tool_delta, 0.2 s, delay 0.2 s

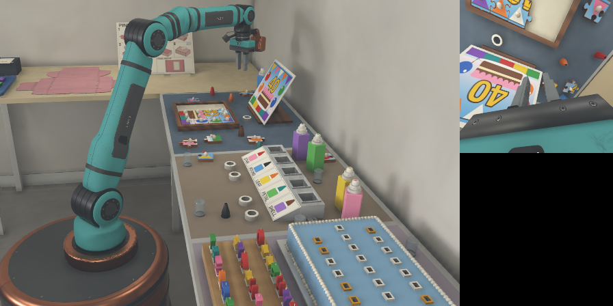R 66 519 2061, 2 100 -2, -72 3 70, 27. Base. Camera 710, 1 41 91, 100 -2 0

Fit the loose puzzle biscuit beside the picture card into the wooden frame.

R390521509502501538500 B500500500
